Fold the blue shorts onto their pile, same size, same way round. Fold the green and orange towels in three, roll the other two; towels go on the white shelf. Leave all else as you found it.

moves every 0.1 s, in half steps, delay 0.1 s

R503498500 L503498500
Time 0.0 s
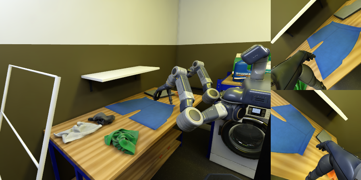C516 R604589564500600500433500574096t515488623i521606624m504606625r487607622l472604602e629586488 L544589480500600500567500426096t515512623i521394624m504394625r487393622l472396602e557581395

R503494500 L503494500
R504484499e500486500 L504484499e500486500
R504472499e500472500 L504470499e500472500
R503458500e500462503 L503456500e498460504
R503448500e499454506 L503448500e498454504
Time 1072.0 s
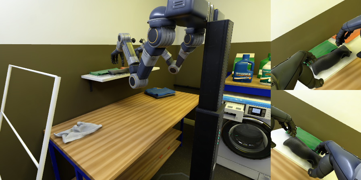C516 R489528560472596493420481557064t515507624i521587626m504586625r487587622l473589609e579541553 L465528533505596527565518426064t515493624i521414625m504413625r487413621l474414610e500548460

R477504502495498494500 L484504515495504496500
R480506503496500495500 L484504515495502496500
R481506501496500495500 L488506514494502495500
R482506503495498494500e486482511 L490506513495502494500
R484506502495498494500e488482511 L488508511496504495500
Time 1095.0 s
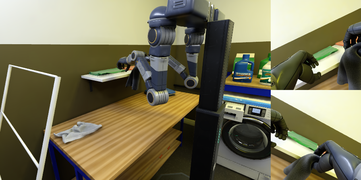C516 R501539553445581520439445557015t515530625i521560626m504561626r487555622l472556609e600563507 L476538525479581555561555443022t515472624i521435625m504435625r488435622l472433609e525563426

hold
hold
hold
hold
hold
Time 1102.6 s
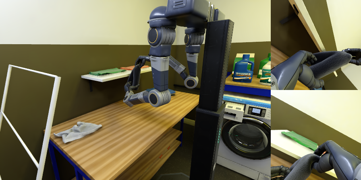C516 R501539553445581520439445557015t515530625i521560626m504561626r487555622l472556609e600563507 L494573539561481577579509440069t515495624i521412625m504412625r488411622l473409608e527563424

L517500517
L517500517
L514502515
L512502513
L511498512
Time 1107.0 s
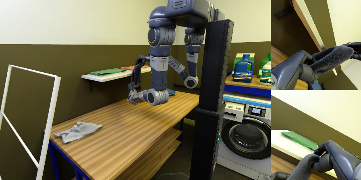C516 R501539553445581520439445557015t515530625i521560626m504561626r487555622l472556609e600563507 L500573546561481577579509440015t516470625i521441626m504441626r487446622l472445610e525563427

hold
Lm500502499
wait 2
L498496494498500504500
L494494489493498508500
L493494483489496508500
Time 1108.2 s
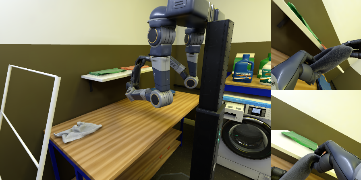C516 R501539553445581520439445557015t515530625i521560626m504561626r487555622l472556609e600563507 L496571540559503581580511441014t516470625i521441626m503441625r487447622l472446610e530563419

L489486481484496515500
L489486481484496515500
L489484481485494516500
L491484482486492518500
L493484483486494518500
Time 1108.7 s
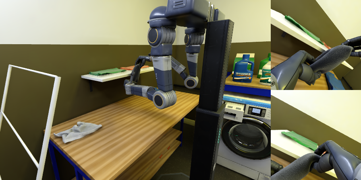C516 R500539553445581520439445557015t515530625i521560626m504561626r487555622l472556609e600563507 L492568535552524582582514444014t516470624i521441626m503441625r487447622l472446610e533563415

L491482484485494516500
L491482484485492516500
L491480484486492515500
L494480485487494517500
L492480486486494518500
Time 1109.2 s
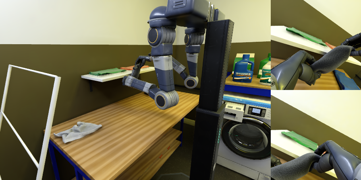C516 R500539553445581520439445557015t515530625i521560626m504561626r487555622l472556609e600563507 L489564531541542581583520447014t516470624i521441626m503441625r487447622l472446610e535563413

L493480488486494518500
L492480489487492517500
L492480489487492517500
L493478490489492518500
L493478490490494520500
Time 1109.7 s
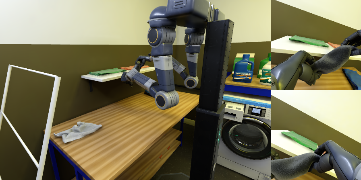C516 R500539553445581520439445557015t515530625i521560626m504561626r487555622l472556609e600563507 L486559528527558577582527451014t516470624i521441626m503441625r487447622l472446610e534563413

L494478492490494520500
L492476493489492518500
L494476495489492518500
L495476494490494520500
L495476494490494520500
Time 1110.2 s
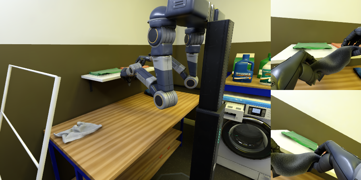C516 R500539553445581520439445557015t515530625i521560626m504561626r487555622l472556609e600563507 L483553526510569572580537453014t516470624i521441626m503441625r487447622l472446610e533563415

L496476495490492520500
L495476496490494520500
L496478498493496520500
L496478498494496522500
L496476498494494522500
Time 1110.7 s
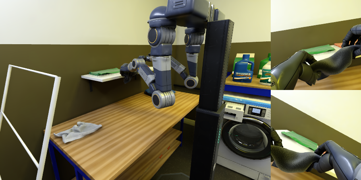C516 R500539553445581520439445557015t515530625i521560626m504561626r487555622l472556609e600563507 L480547525492575566574549453014t516470624i521441626m503441625r487447622l472446610e531563417

L497476500493494520500
L498476501493496520500
L497478500491496522500
L496478501493496520500
L497478502494496519500
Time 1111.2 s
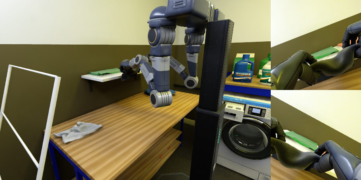C516 R501539553445581520439445557015t515530625i521560626m504561626r487555622l472556609e600563507 L478541526474576560565559453014t516470624i521441626m503441625r487447622l472446610e528563421

L498484501496496515500
L500488500497498510500
L502494499499500506500
L502498499500500503500
hold
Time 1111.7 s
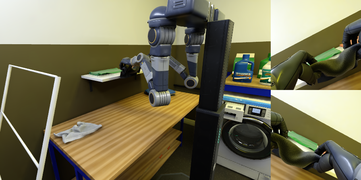C516 R501539553445581520439445557015t515530625i521560626m504561626r487555622l472556609e600563507 L477539526467575557561563452014t516470624i521441626m503441625r487447622l472446610e527563422

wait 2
L500498497
L498498494
L497498492501500502500
L496500491504500502500
L493500490
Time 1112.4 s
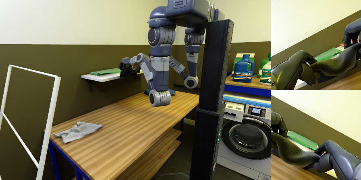C516 R501539553445581520439445557015t515530625i521560626m504561626r487555622l472556609e600563507 L477539525466574558560564452014t516470624i521441626m503441625r487447622l472446610e528563421

L493498490502498503500
L495498494
L498500494
hold
hold
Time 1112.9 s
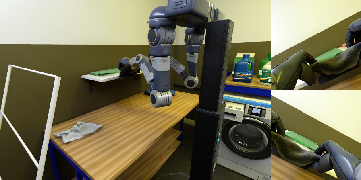C516 R500539553445581520439445557015t515530625i521560626m504561626r487555622l472556609e600563507 L475539524465573558560566454014t516470624i521441626m503441625r487447622l472446610e529563420

hold
hold
hold
hold
L503498500
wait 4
R500500500 L497500500
R496500505 L494500502501500502500
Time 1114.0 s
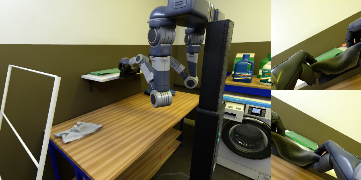C516 R500539553445581520439445557015t515530625i521560626m504561626r487555622l472556609e600563508 L475539524465573558560566454014t516470624i521441626m503441625r487447622l472446610e528563420

R493502508 L490502503
R492502509501500502500 L486502505
R490502510 L486502508503500500500
R488502511501500502500 L486502508
R486502511 L486500508501500502500
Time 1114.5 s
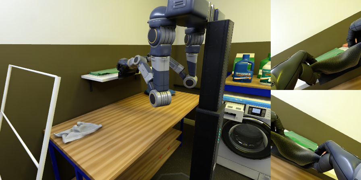C516 R497540557444581520439444556015t515530625i521560626m504561626r487555622l472556609e600563512 L471539527464572560559567455014t516470624i521441626m503441625r487447622l472446610e527563422

R486502511501500502500 L486500508
R488500511 L487502510501500502500
R488500511501500502500 L486500511
R486498511 L486500511
R486500511501500502500 L488500511501498502500
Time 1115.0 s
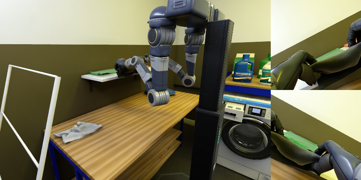C516 R493540560444580521440443556015t515530625i521560626m504561626r487555622l472556609e598562518 L467540530464571560559567455014t516470624i521441626m503441625r487447622l472446610e525563425

R488500511 L488500511
R488500511e497492527 L488498511
R487500510501500502500 L486500511
R487502512 L486500511503500500500
R486500511 L487502510
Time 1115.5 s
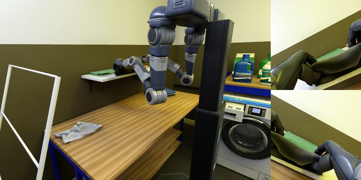C516 R489541564443579521440442556015t515530625i521560626m504561626r487555622l472556609e597560524 L462540534463571560559568456014t516470624i521441626m503441625r487447622l472446610e523563429

R487500510501500502500 L487502510501500502500
R488502511 L486502511
R488504511501502502500 L487502510501500502500
R487502510 L487504510
R487502510501500502500 L487504510501500502500
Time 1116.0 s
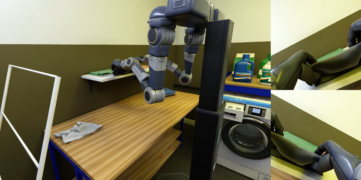C516 R485542568442579522441441556015t515530625i521560626m504561626r487555622l472556609e595559528 L458541537462570561558569457014t516470624i521441626m503441625r487447622l472446610e521562432

R488504511 L487504510
R487504510 L487504510
R489504508 L487504510t499497500
R490504507 L489504508
R492502506 L492504506
